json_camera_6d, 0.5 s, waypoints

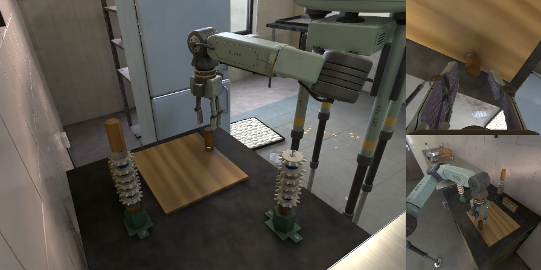R 15 -46 863, 5 86 51, -82 -26 52, 48. Base. Camera 525, -5 -86 -51
{"arm": {"position": [0.015, -0.046, 0.863], "rotation": [-0.575, 0.446, -0.686, -0.817, -0.260, 0.516], "gripper": 0.048}, "base": [0.000, 0.000, 0.000]}

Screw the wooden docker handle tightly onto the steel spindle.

{"arm": {"position": [0.018, -0.005, 0.888], "rotation": [-0.568, 0.448, -0.691, -0.822, -0.256, 0.510], "gripper": 0.048}, "base": [0.000, 0.000, 0.000]}
